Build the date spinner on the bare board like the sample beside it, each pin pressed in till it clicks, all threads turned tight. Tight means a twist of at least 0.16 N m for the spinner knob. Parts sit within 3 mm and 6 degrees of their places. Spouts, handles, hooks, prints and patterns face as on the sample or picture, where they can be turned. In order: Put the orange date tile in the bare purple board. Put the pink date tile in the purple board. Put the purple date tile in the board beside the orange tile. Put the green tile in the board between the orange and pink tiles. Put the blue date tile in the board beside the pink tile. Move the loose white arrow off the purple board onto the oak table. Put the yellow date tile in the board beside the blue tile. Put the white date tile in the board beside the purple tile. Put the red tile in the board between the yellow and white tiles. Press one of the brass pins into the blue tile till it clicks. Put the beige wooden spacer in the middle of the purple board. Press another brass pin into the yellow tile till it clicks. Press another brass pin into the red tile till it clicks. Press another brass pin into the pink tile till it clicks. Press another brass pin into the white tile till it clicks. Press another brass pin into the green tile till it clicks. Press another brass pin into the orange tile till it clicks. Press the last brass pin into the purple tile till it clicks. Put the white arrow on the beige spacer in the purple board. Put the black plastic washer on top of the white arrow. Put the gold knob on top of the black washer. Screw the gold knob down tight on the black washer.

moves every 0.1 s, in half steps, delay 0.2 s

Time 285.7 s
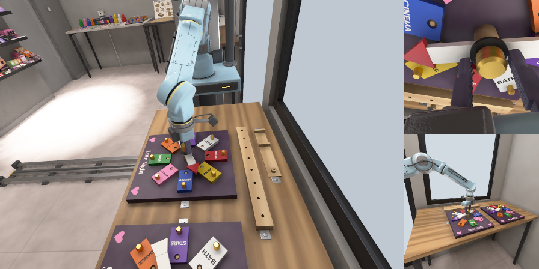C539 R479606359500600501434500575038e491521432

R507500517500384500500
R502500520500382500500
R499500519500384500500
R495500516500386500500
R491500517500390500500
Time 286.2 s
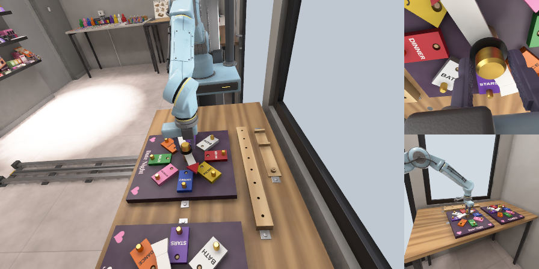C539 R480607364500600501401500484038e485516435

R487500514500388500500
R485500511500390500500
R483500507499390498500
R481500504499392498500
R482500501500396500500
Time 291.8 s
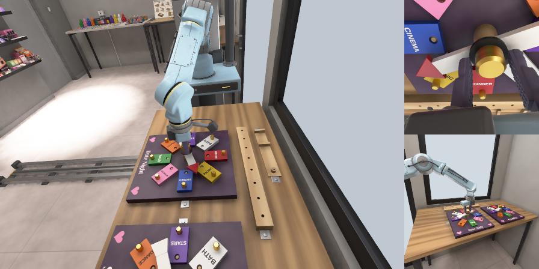C539 R477607359500600501462500592038e492522432

R511502515500386500500
R507502517500384500500
R502498520500386500500
R497500520500384500500
R494500517500384500500
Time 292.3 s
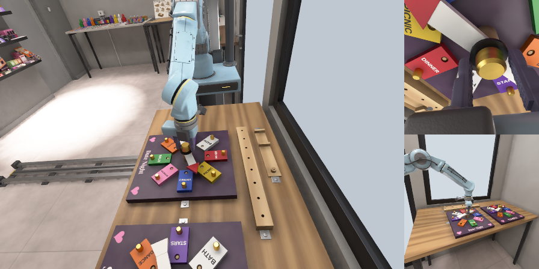C539 R480607362500600501402500518038e486518434

R493500516500388500500
R489500513500388500500
R485500511499392498500
R483500507499390498500
R482500505500394500500
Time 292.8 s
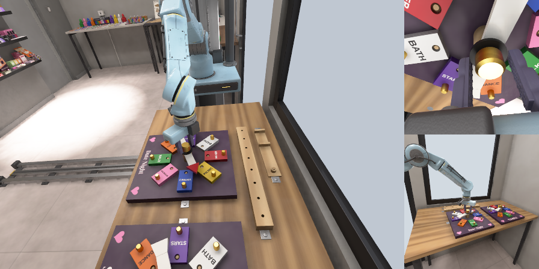C539 R479607367500600501439501421038e476514437

R485500502500400500500
R488500500500436500500
R496500500500476500500
hold
hold
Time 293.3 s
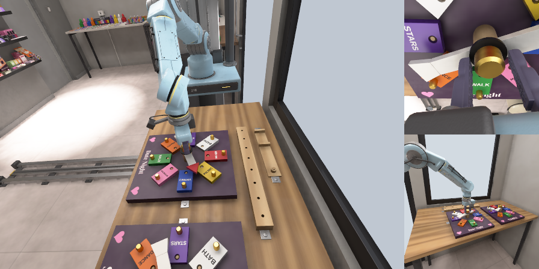C539 R474607368500600501524501403038e467515438

R501500497499500498488
R500500496499500498480
R500502496
R502502496500508500500
R506502499501546502500
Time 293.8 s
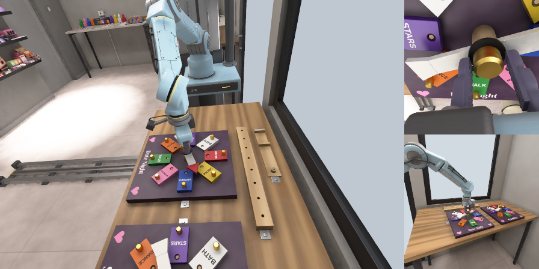C539 R475607367501600501526500403031e467515438

R511502499501586502500
R512502498500602500500
R513502495500610500500
R511502491500612500500
R510502490502610499500
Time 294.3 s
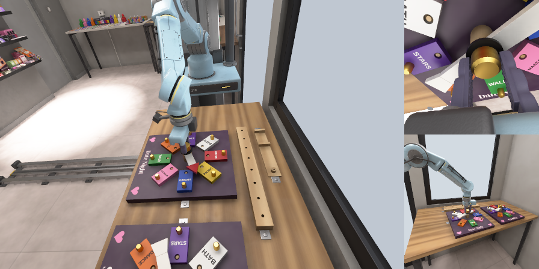C539 R477607367500600500472500404029e472514437

R508502486502610499500
R506502485502614499500
R503502485500618500500
R500502484500616500500
R497502486501614497500
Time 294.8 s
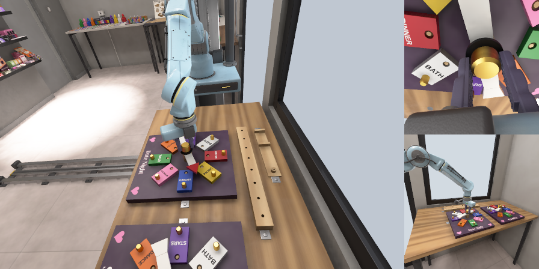C539 R479607364500600500402500479029e483516435

R494502485499614498500
R490502487500618500500
R490502490502616499500
R487502494499616498500
R486502496500616500500
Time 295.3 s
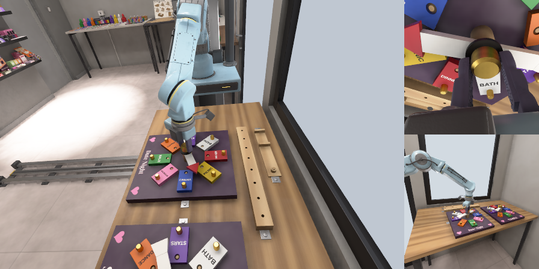C539 R478607360500600501438499578029e491520433

R486502499500618500500
R488502502500618500500
R490502506500616500500
R491502508500616500500
R493502511500616500500
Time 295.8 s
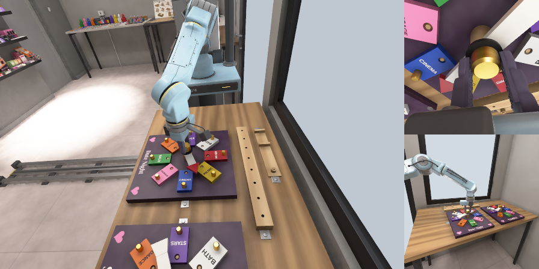C539 R474607360500600501543500590029e498524431

R495502512499616498500
R498502508499584498500
R499502503500538500510
R499502498500510500509
R496502498
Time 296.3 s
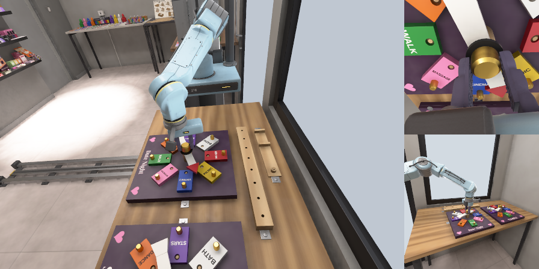C539 R472607363500600500600500509029e506527431

R497500495499468498500
R499500489500422500500
R503498485500392500500
R509498483500384500500
R513500486500384500500
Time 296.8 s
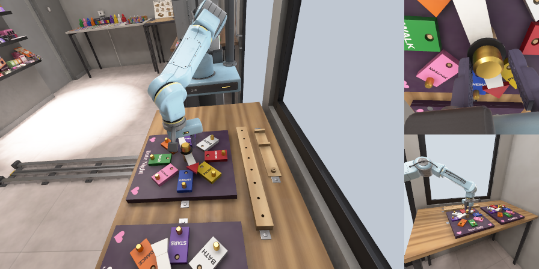C539 R471607361500600500590500544038e501526431

R516500491500384500500
R518500495500384500500
R518498499498386501500
R517500502498388501500
R517500506500386500500
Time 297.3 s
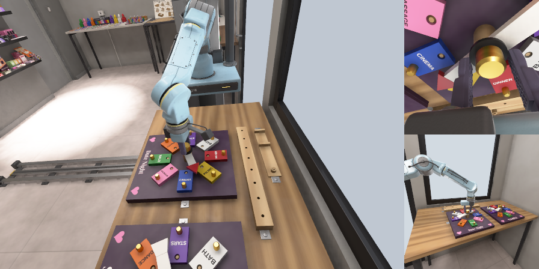C539 R475607358500600501511499599038e495524431

R515500510500386500500
R512500514500384500500
R510500517500384500500
R505500518500388500500
R504500519498386501500
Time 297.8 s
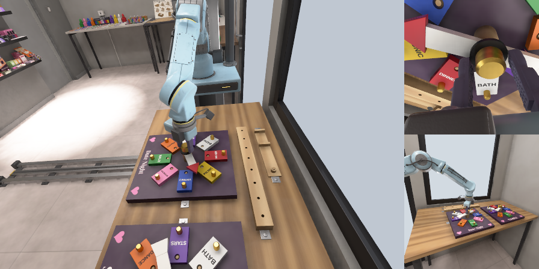C539 R479607360501600500416500555038e489520433

R498500517498384501500
R494500517500388500500
R489500518500386500500
R487500514500386500500
R484500509500388500500
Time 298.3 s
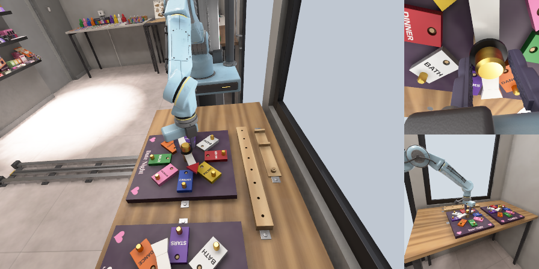C539 R480607365500600500413501451038e480515436

R482500505500390500500
R484500504500396500500
R488500502498412501500
R493502499499454498500
R497500499500486500500
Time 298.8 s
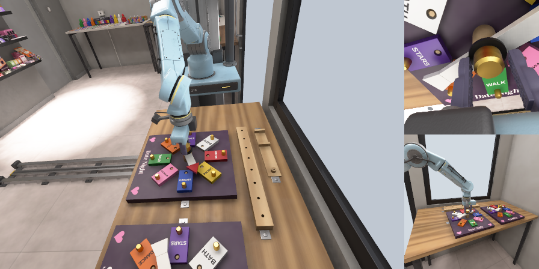C539 R476607368500600501500501400038e469515438

hold
hold
R501500497500502500488
R502500495500502500480
hold
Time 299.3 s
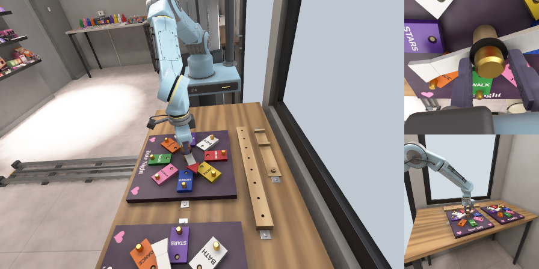C539 R475607368500600500521500402038e467515438

R502502499502508499500
R506502499502546499500
R512502498500586500500
R514502497500606500500
R513502495500610500500
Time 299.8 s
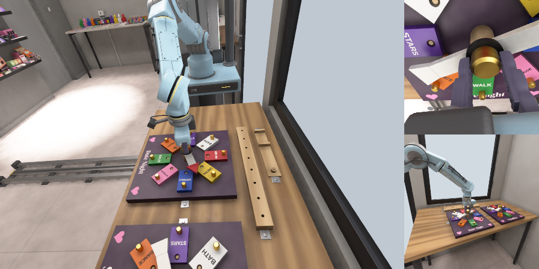C539 R475607367500600501506501400029e469515437

R513502490500610500500
R510502490502610499500
R508502486502608499500
R506502485500610500500
R503502485500608500500
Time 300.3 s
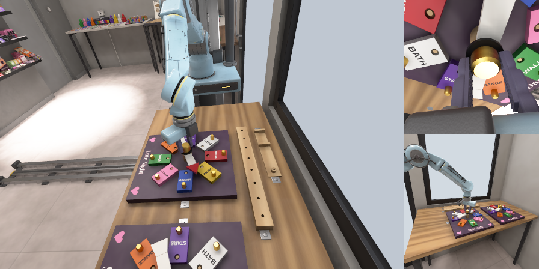C539 R479607365500600500418500443029e479515436

R500502484501610497500
R498502485499610498500
R495502487500610500500
R493502488500610500500
R490502490499608498500
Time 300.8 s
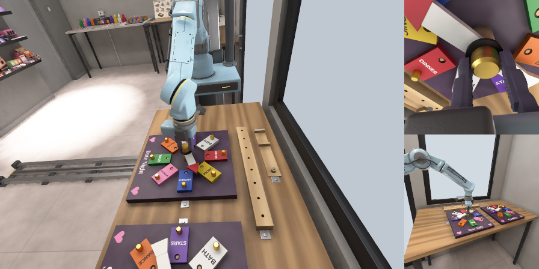C539 R479607361500600501414500551029e489519433

R489502493499608498500
R488502495500608500500
R487502498500610500500
R488502500500610500500
R489502504500608500500
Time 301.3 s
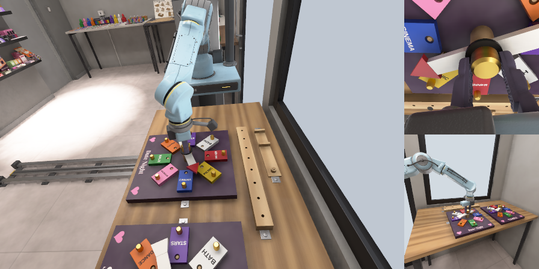C539 R476607360500600501489499599029e494523432

R490502506500608500500
R492502507499602498500
R495502507499592498500
R497502506502580499500
R498502508502568499500e525512500
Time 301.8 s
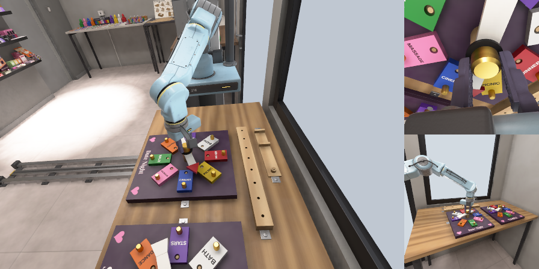C539 R473607361500600500579500562029e501525431

R499502510500550500500
R501502506500536500500
R500502504502522499500
hold
hold
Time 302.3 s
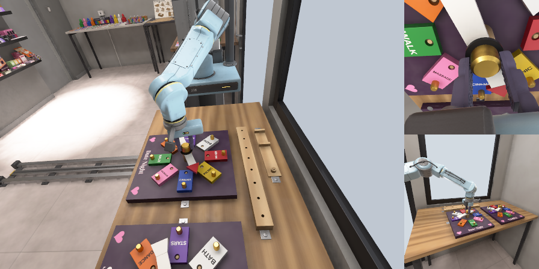C539 R472607362500600500599500511029e506527431

R501502502500502500511
hold
hold
hold
hold
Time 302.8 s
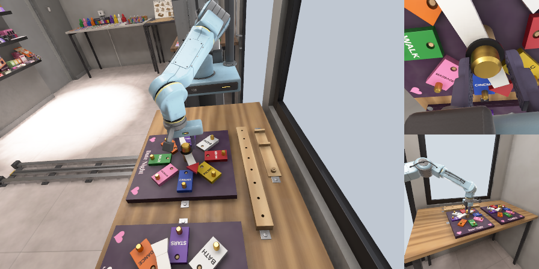C539 R472607363500600500600500508040e506527431

hold
R500484500
R498466501
R498444501
R496432500
R491428505
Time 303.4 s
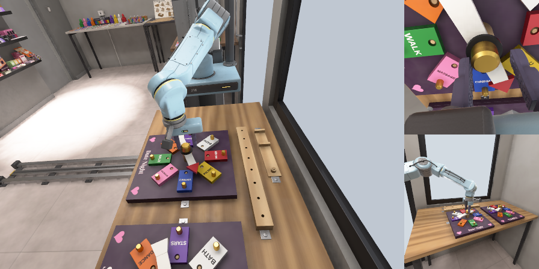C539 R472604363500600501600500508040e506526432

R484424516500496500510
R469432538500486500500
R450444563500478500500
R439462583500472500500
R433478593502470499500
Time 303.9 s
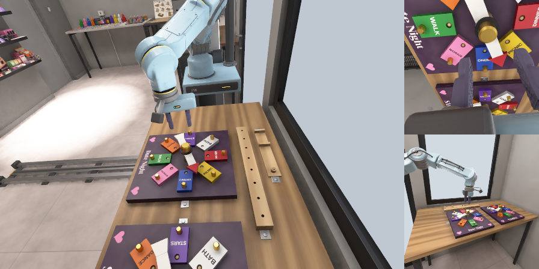C539 R468584367500600500599500513048e504513437

R430488595503470501500
R439496583501472502500
R457508559500480500500
R477516532500490500500
R491514512
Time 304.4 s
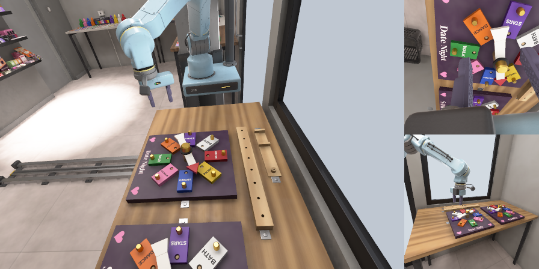C539 R451578391500600500592500539050e497495450

hold
hold
hold
hold
hold
R500500500500498500500
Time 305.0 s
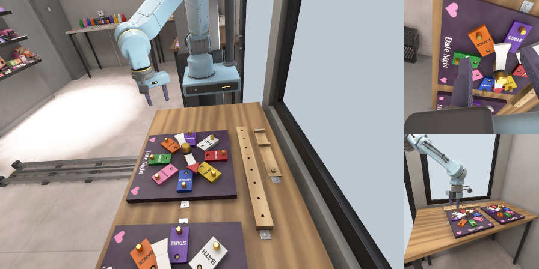C539 R448580395500600500590500543050e495493451

hold
hold
hold
hold
hold
hold
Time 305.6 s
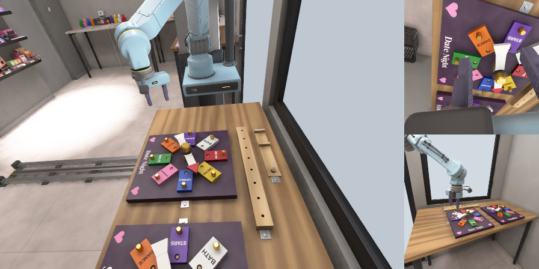C539 R448580395500600500590500544050e495493451

hold
hold
hold
hold
hold
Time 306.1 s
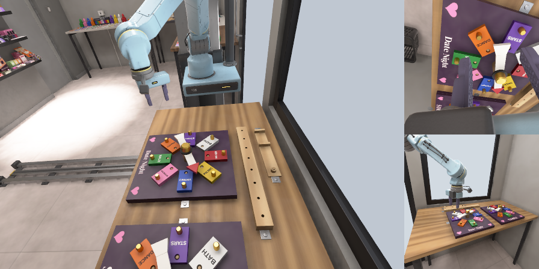C539 R448580395500600500590500544050e495493451

done
